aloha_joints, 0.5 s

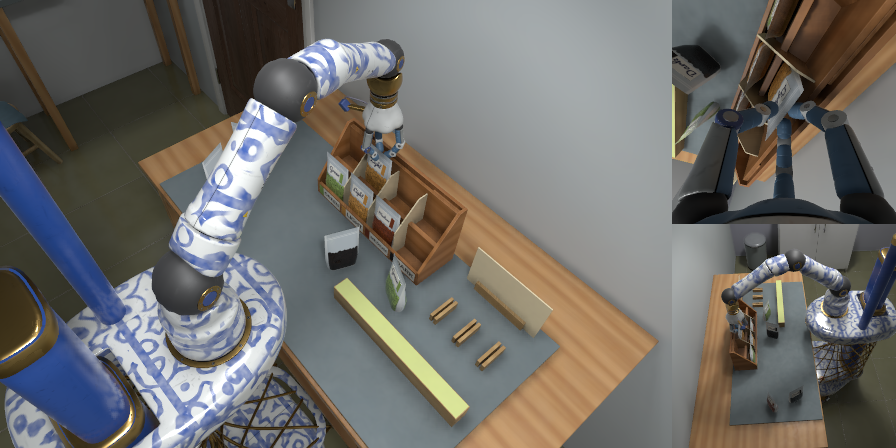R joints -7 43 5 74 -7 63 18, 613 94 219, 0 -4 -100, 100 -7 1, 13, tips 0 -16 147, 11 7 146, -12 7 147. Torso joints 565. Base. Camera -55 -486 1078, 41 45 -79, 74 -67 0
[-0.128, 0.756, 0.096, 1.290, -0.115, 1.103, 0.317, 0.09, 0.000, -0.016, 0.147, 0.011, 0.007, 0.146, -0.012, 0.007, 0.147, 0.565, 0.000, 0.000, 0.000]

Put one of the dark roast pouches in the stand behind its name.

[-0.169, 0.686, 0.082, 1.308, -0.088, 1.154, 0.434, 0.22, 0.000, -0.024, 0.147, 0.020, 0.012, 0.146, -0.021, 0.012, 0.147, 0.565, 0.000, 0.000, 0.000]
